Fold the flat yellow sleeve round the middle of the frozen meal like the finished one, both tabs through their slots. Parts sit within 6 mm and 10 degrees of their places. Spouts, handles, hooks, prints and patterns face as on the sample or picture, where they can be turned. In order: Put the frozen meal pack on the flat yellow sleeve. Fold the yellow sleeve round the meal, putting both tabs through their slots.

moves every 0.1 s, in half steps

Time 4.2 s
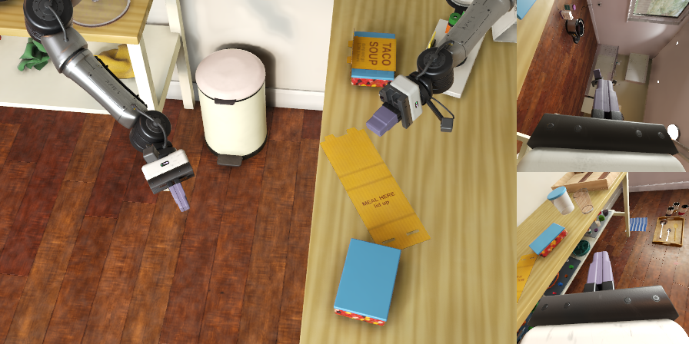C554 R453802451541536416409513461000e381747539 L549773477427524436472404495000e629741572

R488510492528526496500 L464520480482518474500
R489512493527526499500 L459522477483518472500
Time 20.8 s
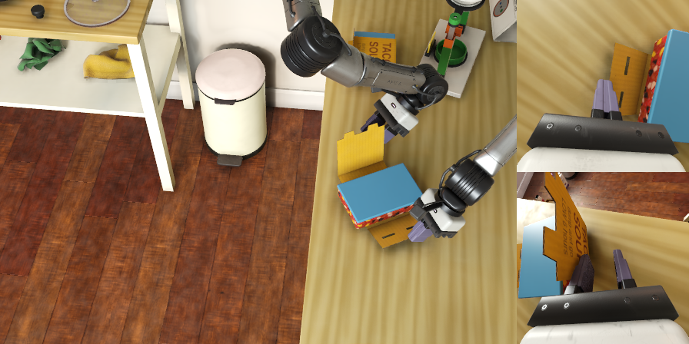C554 R556828515430562465464512593034e520755520 L576830449451585479464502593000e648748506

R500542497521500507500
R501534489514500504500 L498500501500500497500
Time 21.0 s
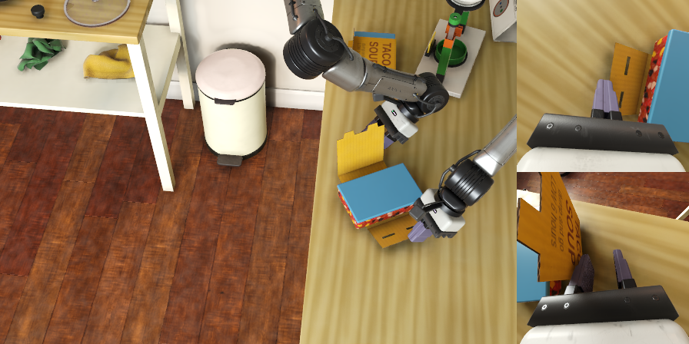C554 R556832515428563470464503593034e521758521 L576831449451585479464502593000e648747506

R505520483507500502500
R507508479 L498500501502500499500
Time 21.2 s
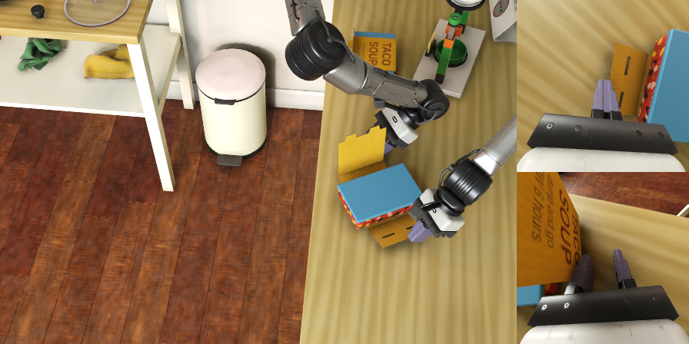C554 R557835514427563472464500593034e522760522 L576830449452585479464502593000e648747506

R506496482492500496500 L498502501502500499500
R504488486481500492500
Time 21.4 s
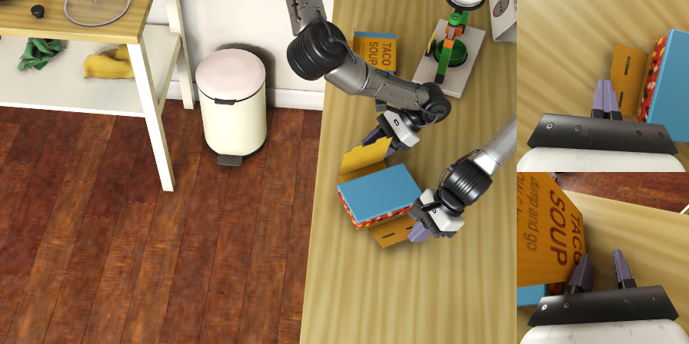C554 R557834512428563471465502593034e523760522 L576830449453586480464502593000e647747506

R504484489471500490500 L498500501500500497500
R504482486467500488500 L498500501503500498500
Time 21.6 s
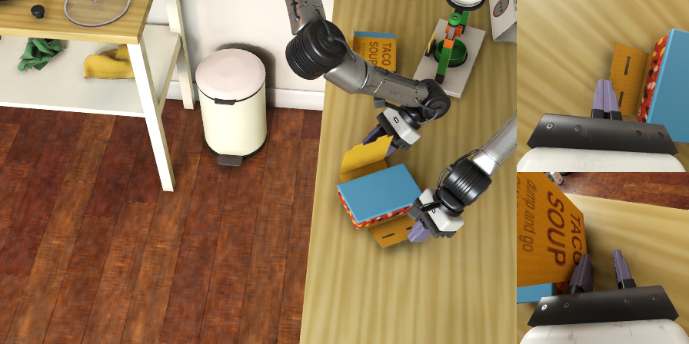C554 R558833511430562466465512593033e522759521 L575830449453586480464503593000e647746505

R506480482466500486500
R505482478466500486500e501482494 L498502501502500499500
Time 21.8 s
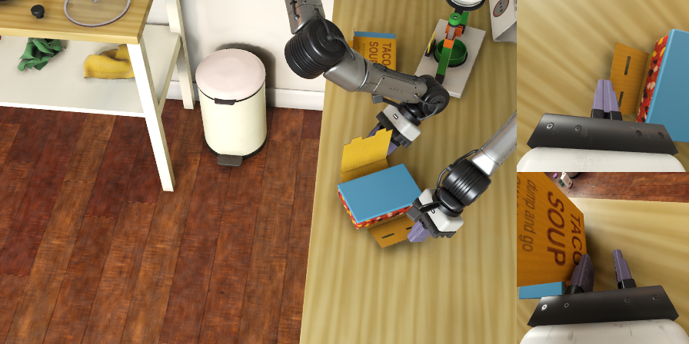C554 R558831510433561458466524591034e522757521 L575830449454587480464502593000e646746505

R507486474471500490500 L500502503500500497500
R509488475478500492500
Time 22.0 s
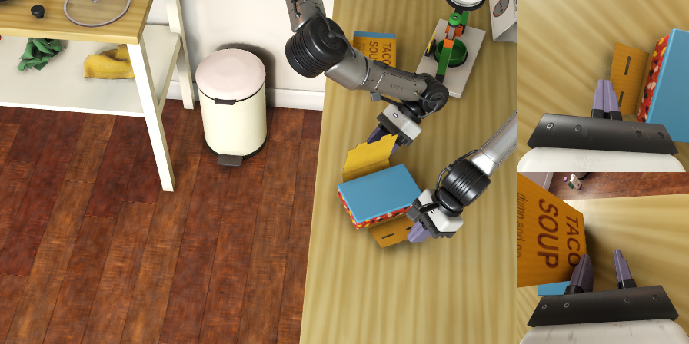C554 R559830507435559452467535588034e522756521 L575831449455587480464502593000e646746505

R504498489486500496500 L500500503502500499500
R496508508492498496500
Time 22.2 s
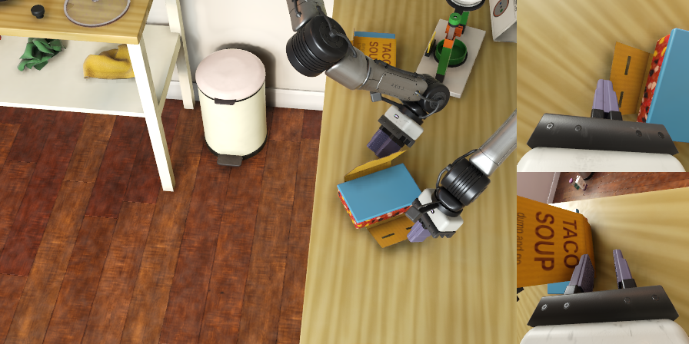C554 R560829506436558449467540586034e523755520 L575831449455587480464502593000e646746505

R490510523490498497500 L498500501502500499500
R487504528486498496500 L498502501
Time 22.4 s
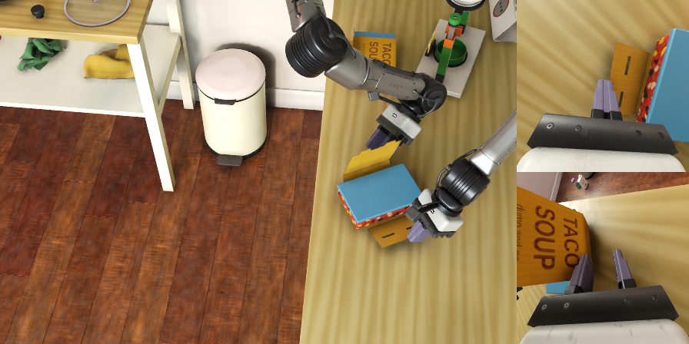C554 R559830508437557447467543584034e522756521 L575831449456588481464502593000e646746505

R489498522484498492500 L498502501502500499500
R491494515484498492500 L498502501502500499500
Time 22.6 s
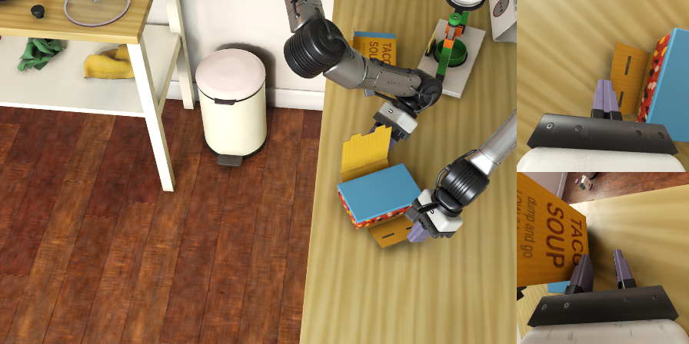C554 R558830510439555443468549581034e521757521 L575831449456588481464502593000e645746505

R495494507489498496500 L498500501
hold
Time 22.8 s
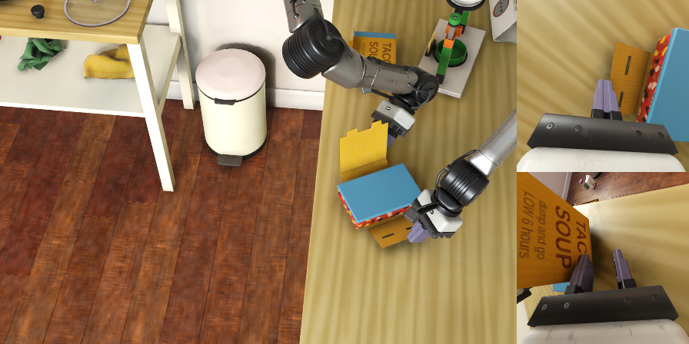C554 R557829511441553440468553579034e521757521 L575831449456588481464502593000e645746505

hold
hold
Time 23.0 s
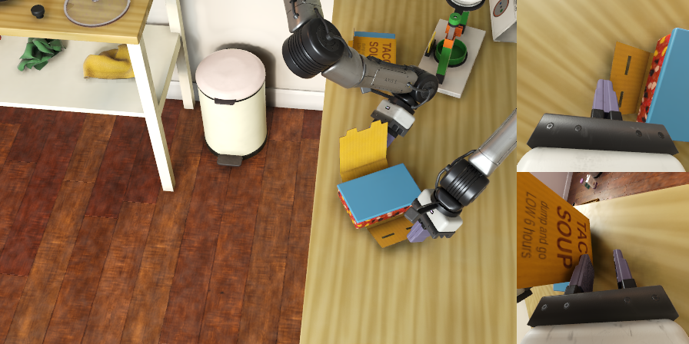C554 R557829511441553440468553578034e521757521 L575831449456588481464502593000e645746505

R504492486492500496500 L498500501502500499500
R510486471481498492500
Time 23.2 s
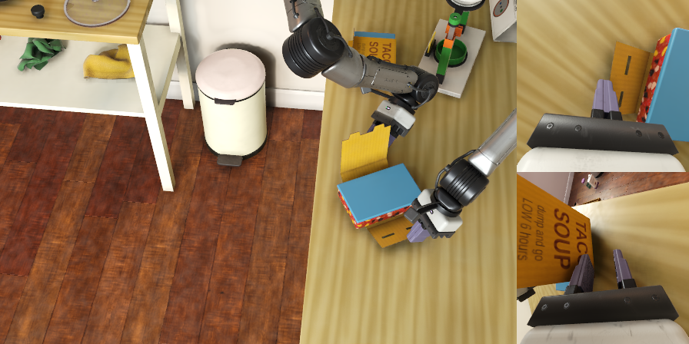C554 R558828509442552438469556576034e521756520 L575831449457588482464502593000e645746505

R517492454478496492500
R519502447484492492500 L498502501500500497500
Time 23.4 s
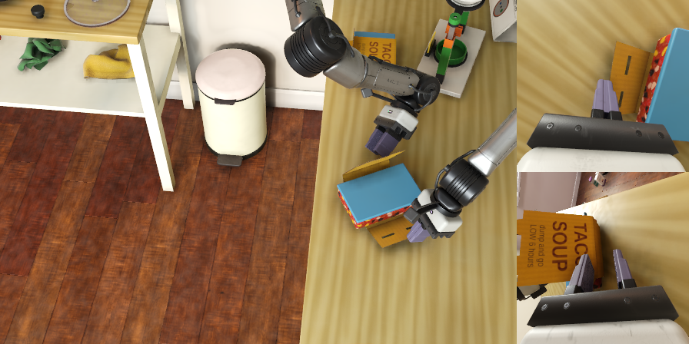C554 R560828504444549433469563571034e522756520 L575831449457588482464502593000e645745505

R519502447496494498500
R517496454508496504500e513482497 L498500501502500499500
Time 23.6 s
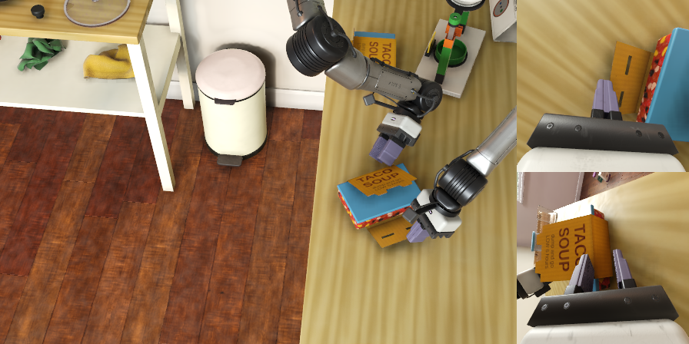C554 R561828499446548431468564570034e523755520 L575831449458589482464502593000e644745504

R514496463516498508500e512486498 L501500502502500499500
R512500473522498508500e500500500 L500500503504500499500
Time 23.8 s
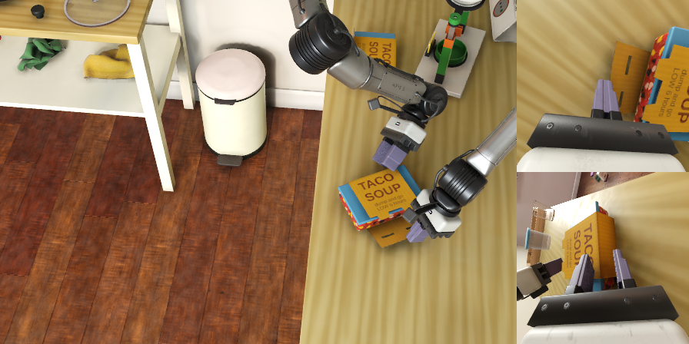C554 R563827495445551434466558574034e524753520 L575831449459589482464502593000e644745504

R505502483516500508500e491510502 L498496507514502502500
R501502494508500504500e491512502 L497490512523506507500
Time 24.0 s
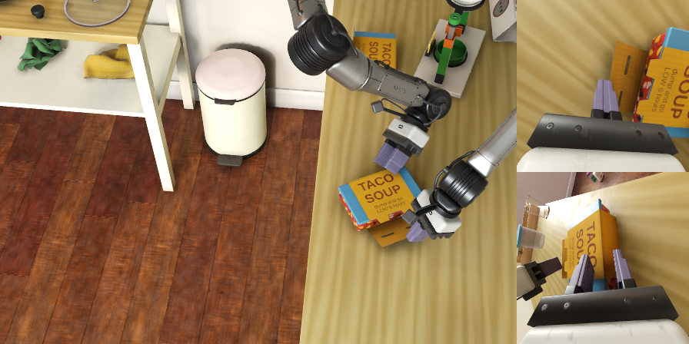C554 R564827494444553437464553577034e524754520 L575830449458590488465496594000e644746504

R499504498 L495486519530512509500
L494488525532516508500
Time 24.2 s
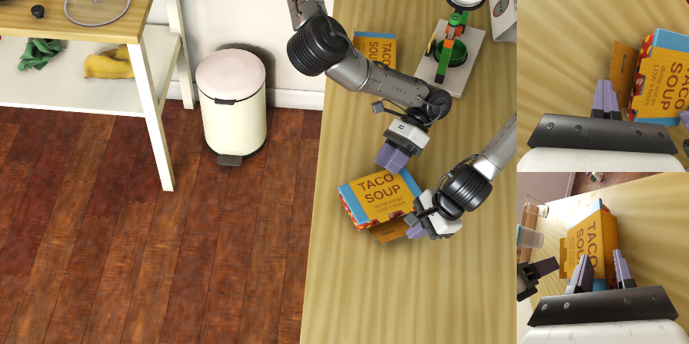C554 R564827494444553437464553577034e523755520 L574828450454589499470486594000e644748505

L492490529531522506500
L493492533528528506500
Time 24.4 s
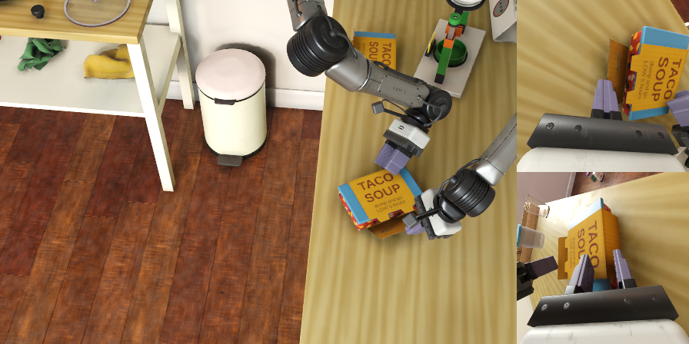C554 R564827493444553437464553577034e523755520 L574826452453588511477476594000e642750505

L491492537525532503500
L491494540523532500500
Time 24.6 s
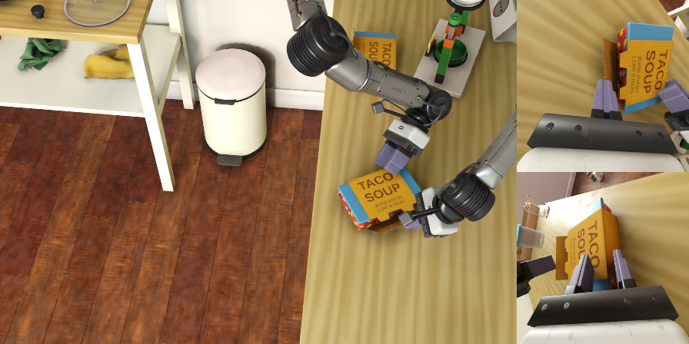C554 R564827493444553437464553577034e523755520 L573824455454586523488469594000e639751505

L492498545522534498500
L493502549519534498500
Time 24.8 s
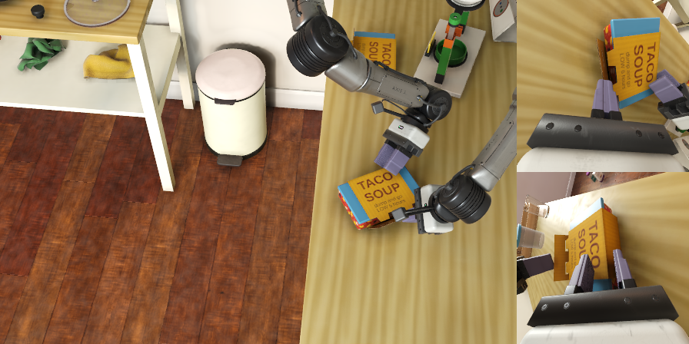C554 R563827493444553437464553577034e523755520 L572822458458584534499463593000e636751504

L493506549514526499500
L493512546509518498500
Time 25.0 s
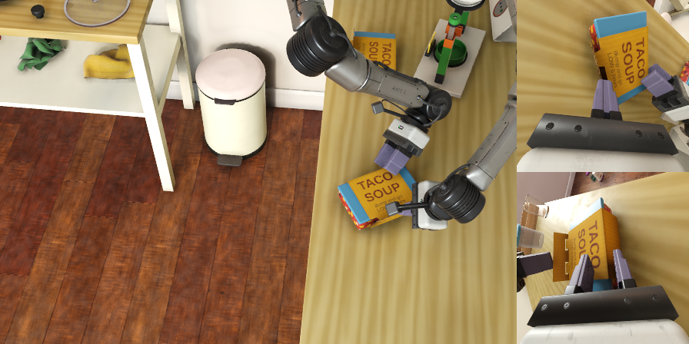C554 R563827493444553437464553577034e523755520 L570821461461583540506459591000e634751504

L496516544
R500504503 L500518538502506499500
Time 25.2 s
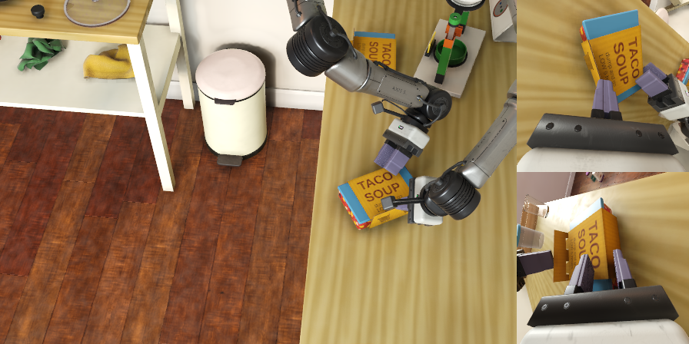C554 R563827493444553437464553577034e523755520 L569820464462583542509458590000e634751504

L504522528
hold
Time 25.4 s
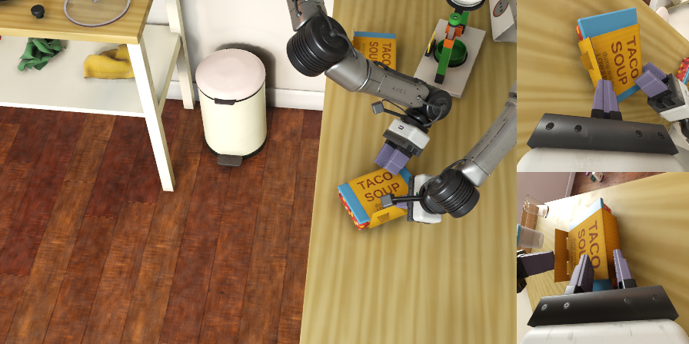C554 R563827493444553437464553577034e523755520 L569821465462583542509459591000e635751504

L508516507
L510514497
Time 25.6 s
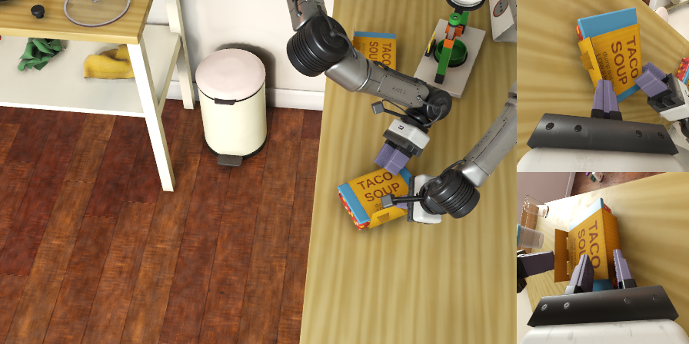C554 R563827493443553437464553577034e523755520 L570821465462582542510458590000e635751504

L514512489500502497500
L513512487
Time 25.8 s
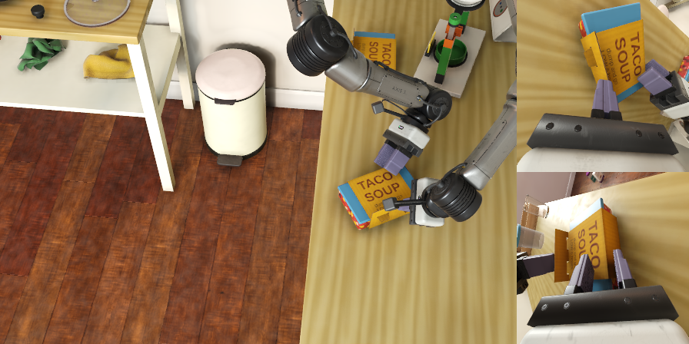C554 R563827494443553437464553577035e523755520 L571822464463582543510458590000e634752504

L507502489
L502498493
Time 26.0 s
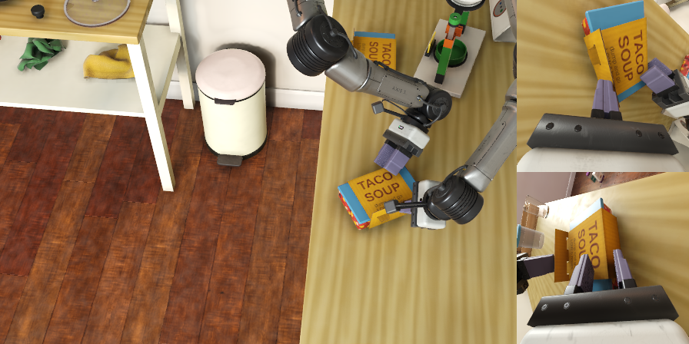C554 R563827494443553437464553577035e523755520 L572822463463583543510458590000e633752504

hold
hold
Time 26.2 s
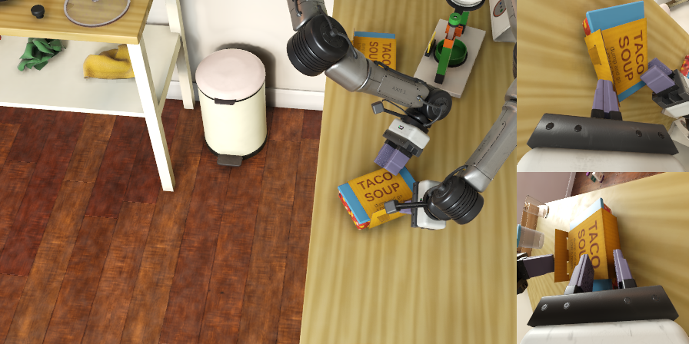C554 R563827494443553437464553577035e523755520 L572822462463583543510458590000e632752504

R499488508503500500540 L512488493496500501540
R501470517504498502540 L524476486490500500540
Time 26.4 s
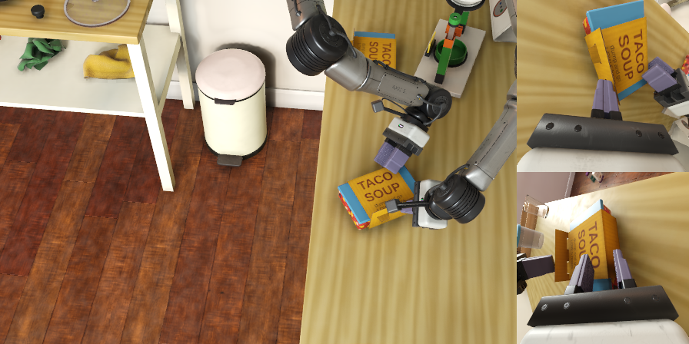C554 R563825495443554437464552577034e523754520 L573821462463583541510460591000e633751504

R504452528508498501540 L539460482486500501540
R510442538514498502540 L546452484481500502540e567450503
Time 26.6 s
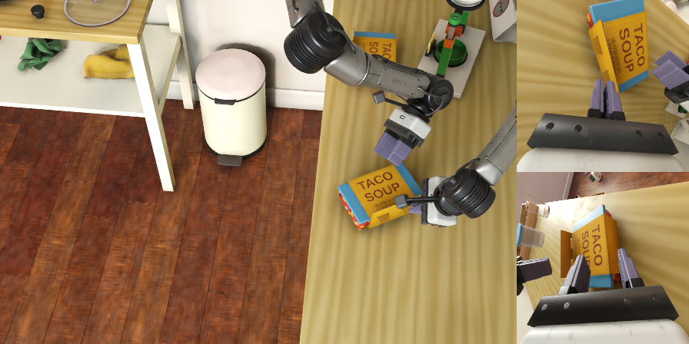C554 R564820498444556439463549579051e522751519 L577816460463585536510465593008e638748504

R519438549521496501540 L550446489481500502540
R526440556528494500539 L551448493481500502540
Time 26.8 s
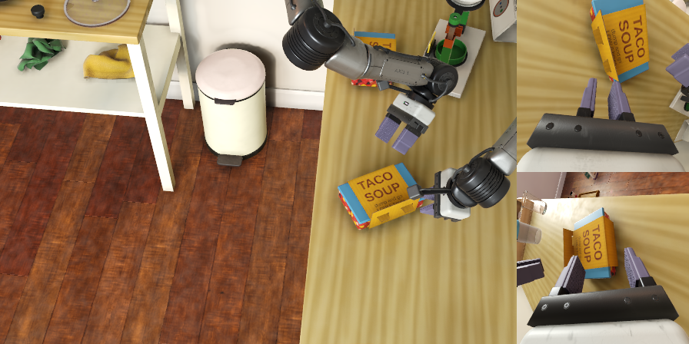C554 R566814503445561442461543582069e521748518 L582811459462588530510472595026e646742504

R525450551528494500500e508460494 L543456496484500502540
R521462542524496499500e518456496 L533466500488500502540
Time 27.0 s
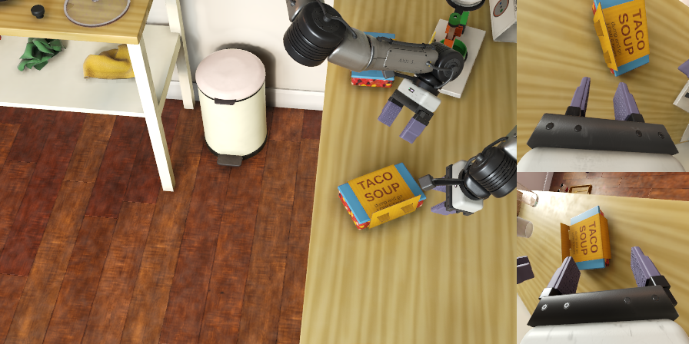C554 R569809508446566448459534585087e521744517 L587807458461589525511477597044e652738506

R514478524514498499500e513466497 L517480499493500501540
R505492509 L507494499497500500540
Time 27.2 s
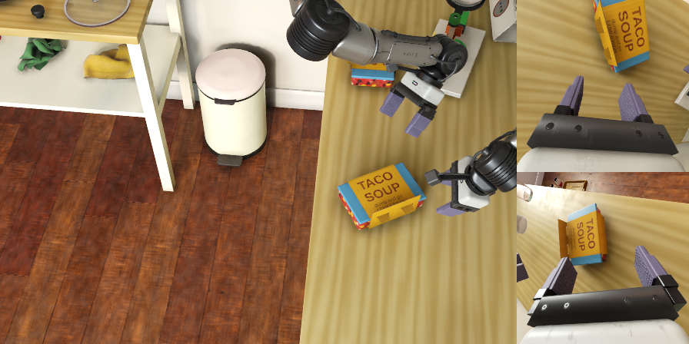C554 R570807510447569450459531586094e522740517 L588805458461589523510480597062e655736507

L500502500500500500536
hold
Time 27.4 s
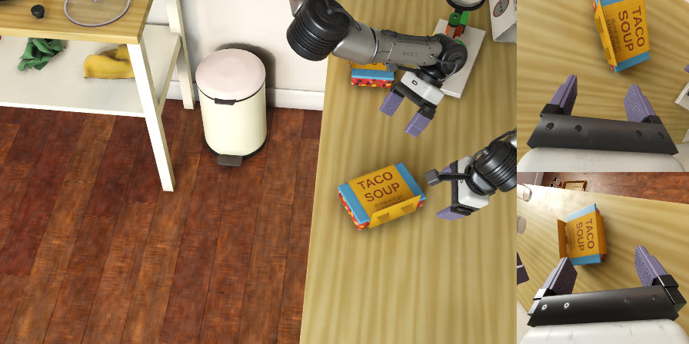C554 R570807510447569450459531586094e523740517 L588805458461589523510479597080e656736507

hold
hold
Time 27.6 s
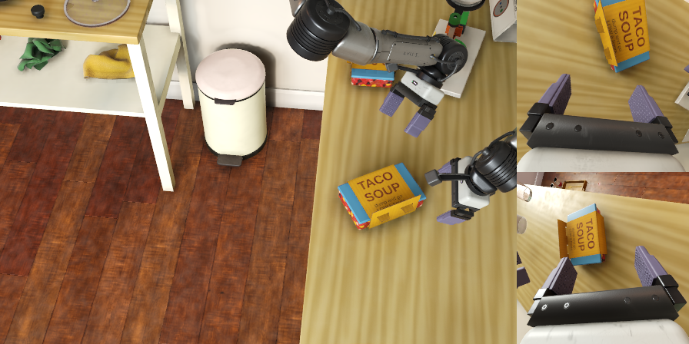C554 R570807510447568450459531586094e523740517 L588805458461589523510479597094e655736507

R502502499
hold
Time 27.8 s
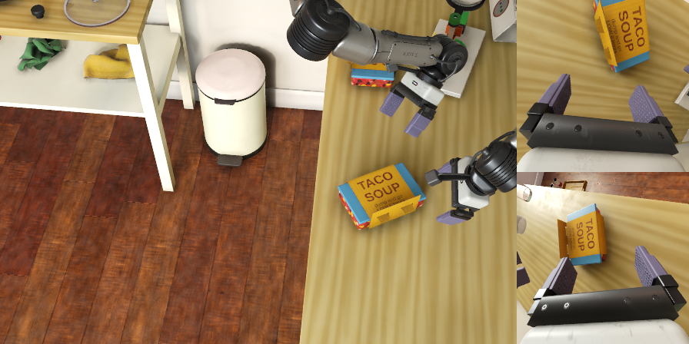C554 R570807510447568450459531586094e523740517 L588805458461589523510479597094e655737507

hold
hold
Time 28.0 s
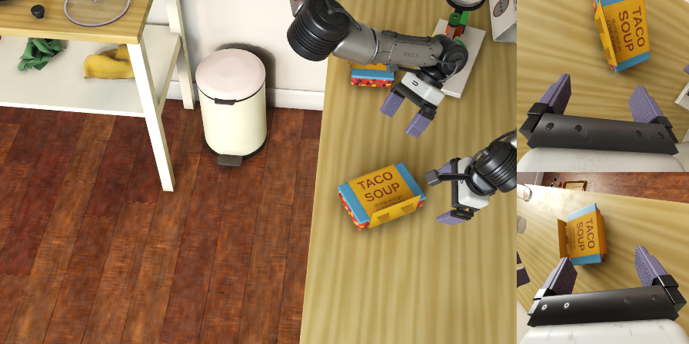C554 R570807510447568450459531586094e523740517 L588805458461589523510479597094e655737507

hold
hold
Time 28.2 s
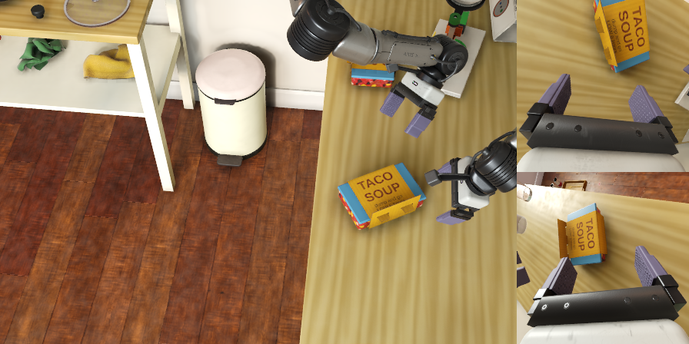C554 R570807510447568450459531586094e523740517 L588805458461589523510479597094e655737507

hold
hold
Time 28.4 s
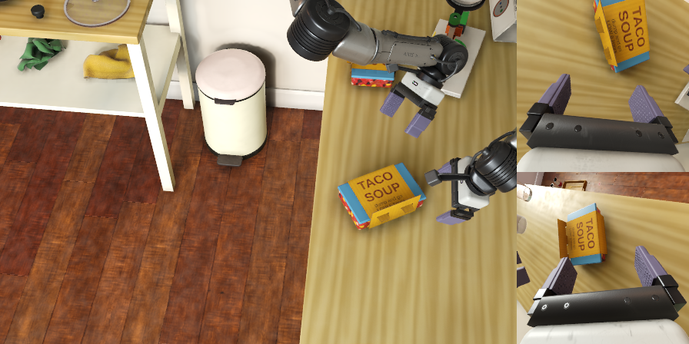C554 R570807510447568450459531586094e523740517 L588805458461589523510479597094e655737507

hold
hold
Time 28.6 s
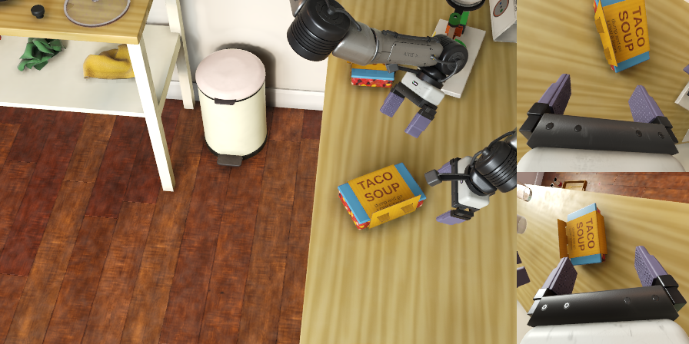C554 R570807510447568450459531586094e523740517 L588805458461589523510479597094e655737507

done
